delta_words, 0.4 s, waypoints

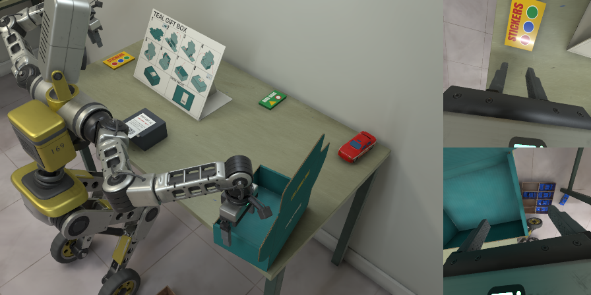R 42 902 610, 3 100 -1, -54 0 -84, 110. L -537 902 1535, 9 99 11, 73 1 -68, 35. Base. Camera 1818, 0 71 71, 100 1 0

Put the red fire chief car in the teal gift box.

R right 65 up 26 away 132 tipnear 13 ccw 9 tipright 19 L up 1 B500500500
